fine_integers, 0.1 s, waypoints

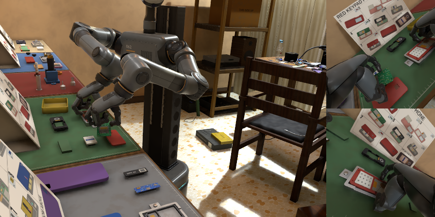R 576 108 12, 2 0 -100, 78 -62 1, 23, tips 17 19 107, 26 73 109, 6 44 75, -13 40 67. L 676 294 46, -8 -8 -99, -77 64 1, 21, tips 17 -20 107, 26 -71 109, 6 -44 66, -13 -42 59. Base. Camera 1321 948 450, -79 -52 -34, -56 82 6
57618,10786,1216,28213,13615,196,2263,1742,1942,10720,2639,7324,10867,560,4386,7542,-1309,4025,6714,67576,29449,4593,12856,-27501,614,2097,1653,-2034,10750,2621,-7147,10899,560,-4414,6592,-1340,-4182,5929,0,0,0

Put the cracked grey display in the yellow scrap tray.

57612,10777,1087,28141,13587,18,1479,1745,2445,10717,2620,6721,10854,560,4410,7511,-1311,4025,6725,67579,29442,4568,12904,-27509,683,711,1720,-2317,10689,2633,-6867,10790,560,-4413,6663,-1319,-4111,6017,-8,1,-2
